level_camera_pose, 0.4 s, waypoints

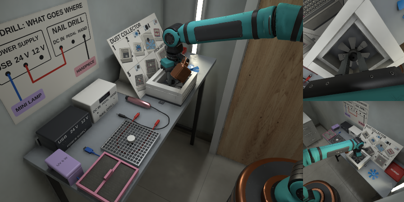R 95 565 859, 0 100 0, 87 0 50, 23. Camera 621, -1 63 78, 100 1 0
R524641465500600500587500550023

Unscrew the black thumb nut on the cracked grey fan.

R524641465500600500599500515040
